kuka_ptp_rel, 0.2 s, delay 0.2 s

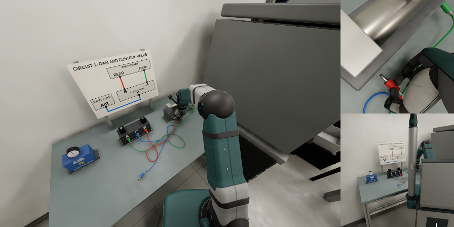R joints -12 35 89 53 62, 590 148 36, -34 47 -81, 54 -61 -58, 2, tips 19 33 108, 19 56 108, 7 45 63. Torso joints 552. Base. Camera 23 175 658, 72 1 -69, 2 -100 0

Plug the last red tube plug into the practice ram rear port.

PTP_REL {A1 -0.20, A2 0.62, A3 -1.06, A4 0.44, A5 0.20}
GRIP(0.1)
